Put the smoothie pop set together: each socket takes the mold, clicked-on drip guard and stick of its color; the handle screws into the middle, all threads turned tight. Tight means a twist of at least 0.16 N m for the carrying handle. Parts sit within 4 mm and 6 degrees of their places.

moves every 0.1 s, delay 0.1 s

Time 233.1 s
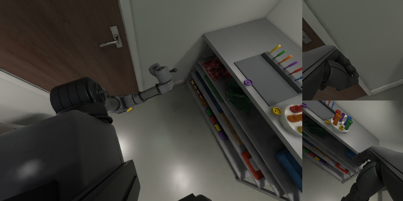C569 R613600176500600500593500537096t515488623i526605624m505606625r484606622l460602603e536528109 L514659363512598517544510411000t515457624i521447626m505450625r488459560l473462555e454651300 E569569

R500519500e500519500 L500519500e500520500
R500519500e499519500 L500519500e501520501
R500520500e500520500 L500520500e500521500
R500521500e500521500 L500521500e500521500
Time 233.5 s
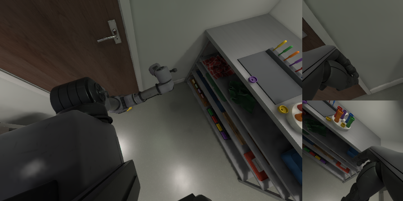C569 R612601176500600500593500537096t515488623i526605624m505606625r484606622l460602603e535530108 L513660363512598517545510411000t515457624i521447626m505450625r488459560l473462555e453653300 E569569

R500520500e500520500 L500520500e500520500
R500520500e500520500 L500520500e500520500
R500520500e500520500 L500520500e500521500
R500521500e500521500 L500521500e500521500
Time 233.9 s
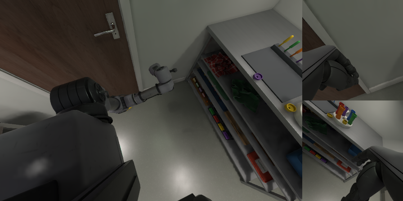C569 R615600177500600500593500536096t515488623i526605624m505606625r484606622l460602603e538529110 L518658365512598517544510411000t515457624i521447626m505450625r488459560l473462555e457651303 E569569

R500521500e500521500 L500521500e500521500
R500520500e500520500 L500520500e500521500
R500521500e500521500 L500521500e500521500
R500520500e500520500 L500520500e500521500
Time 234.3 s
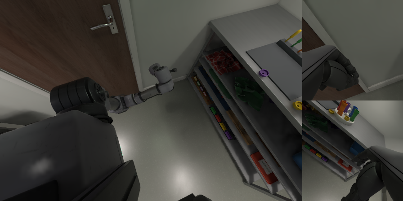C569 R610601176500600500593500537096t515488623i526605624m505606625r484606622l460602603e533530108 L512660363512598517544510411000t515457624i521447626m505450625r488459560l473462555e452653301 E569569

R500522500e500522500 L500522500e500521500
R500521500e500521500 L500521500e500521500
R500521500e500520500 L500521500e500520500
R500520500e500520500 L500520500e500521500
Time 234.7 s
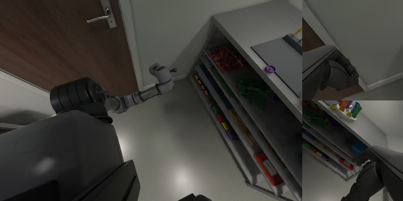C568 R611600175500600500593500536096t515488623i526605624m505606625r484606622l460602603e534529108 L514659363512598517544510411000t515457624i521447626m505450625r488459560l473462555e453652300 E569569

R500519500e499520500 L500519500e500520500
R500520500e500520500 L500520500e500521500
R500522500e500521500 L500522500e500521500
R500521500e500521500 L500521500e500521500
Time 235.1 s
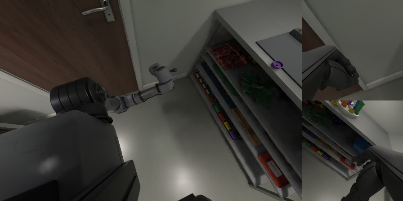C569 R612601179500600500593500536096t515488623i526605624m505606625r484606622l460602603e535530112 L514660367512598517544510411000t515457624i521447626m505450625r488459560l473462555e454653304 E569569

R500521500e500521500 L500521500e500521500
R500520500e500520500 L500520500e500520500
R500520500e500520500 L500520500e500520500
R500519500e500520500 L500519500e500520500
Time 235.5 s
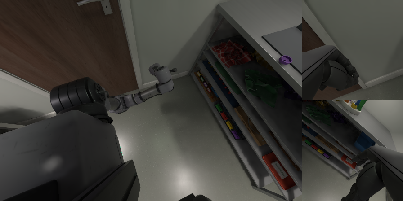C569 R609603175500600500593500536096t515488623i526605624m505606625r484606622l460602603e532532108 L512662363512598517544510411000t515457624i521447626m505450625r488459560l473462555e451655300 E569569

R500520500e500520500 L500520500e500520500
R500521500e500521500 L500521500e500521500
R500519500e499519500 L500519500e501520501
R500516500e498517501 L500516500e502520502
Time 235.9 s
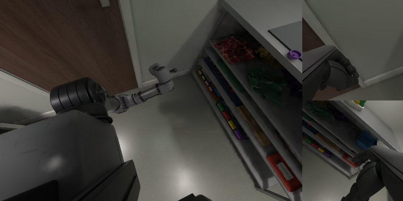C569 R609599176500600500593500537096t515488623i526605624m505606625r484606622l460602603e531528108 L510658363512598517544510411000t515457624i521447626m505450625r488459560l473462555e450651300 E569569

R500512500e498513502 L500512500e502518502
R500509500e499509501 L500509500e501512501
R500507500e500506500 L500506500e500506500
L500503500e500502500
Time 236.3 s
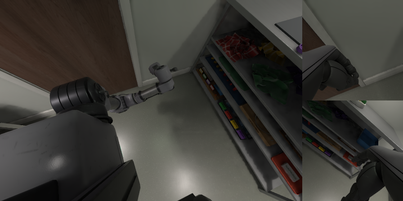C569 R608595177500600500593500536096t515488623i526605624m505606625r484606622l460602603e529523110 L510653365512598517544510411000t515457624i521447626m505450625r488459560l473462555e450647303 E569569

hold
hold
L500501500
R500503500 L500503500
R500506500e500506500 L500507500e500506500
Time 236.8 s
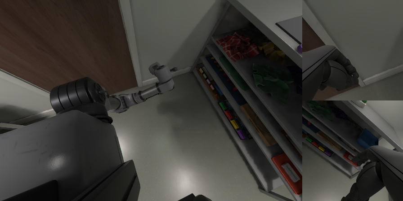C568 R609595176500600500593500536096t515488623i526605624m505606625r484606622l460602603e531523109 L511654364512598517544510411000t515457624i521447626m505450625r488459560l473462555e451647302 E569569

R500511500e499511501 L500512500e500512500
R500516500e499516501 L500516500e501517501
R500520500e500520500 L500519500e500520500
R500525500e501524499 L500524500e499522499
